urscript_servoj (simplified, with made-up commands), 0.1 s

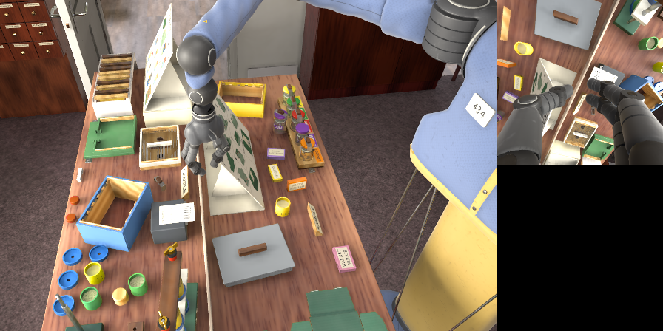R joints 86 70 -95 116 -83 -6 132, 591 -474 1072, 3 0 -100, 100 6 3, 23, tips 0 -23 177, 15 22 178, -15 22 178. Torso joints 889. Base. Camera 838 366 1956, -29 -64 -72, -91 41 0
servoj([1.5040, 1.2262, -1.6604, 2.0287, -1.4434, -0.1007, 2.3110])
rq_move(217)
set_thumb([0.000, -0.023, 0.177])
set_index([0.015, 0.022, 0.178])
set_middle([-0.015, 0.022, 0.178])
set_torso([0.889])
set_base([0.000, 0.000, 0.0000])

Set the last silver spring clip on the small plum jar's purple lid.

servoj([1.6182, 1.2409, -1.8325, 1.9289, -1.3533, -0.0806, 2.1573])
set_thumb([0.000, -0.024, 0.177])
set_index([0.015, 0.021, 0.178])
set_middle([-0.015, 0.021, 0.178])
set_torso([0.886])
set_base([0.000, 0.000, -0.0004])
